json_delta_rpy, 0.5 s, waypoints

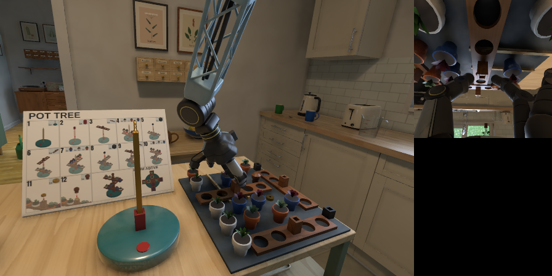R 711 -70 79, -11 -52 -85, 97 -23 1, 37, tips 0 -32 176, 30 125 157, 0 28 178, -30 124 157. Camera 285 389 399, 75 -59 -29, -60 -80 5

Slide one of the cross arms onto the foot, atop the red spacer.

{"arm": {"position": {"x": -0.2, "y": -0.1, "z": -15.4}, "rotation": {"roll": 0.0, "pitch": 0.2, "yaw": 0.0}, "grip": 0.05, "thumb": {"thumb_x": 0.0, "thumb_y": 10.7, "thumb_z": 0.0}, "index": {"index_x": 0.0, "index_y": 0.4, "index_z": 0.3}, "middle": {"middle_x": 0.0, "middle_y": -10.9, "middle_z": 0.0}, "ring": {"ring_x": 0.0, "ring_y": 0.3, "ring_z": -0.2}}}
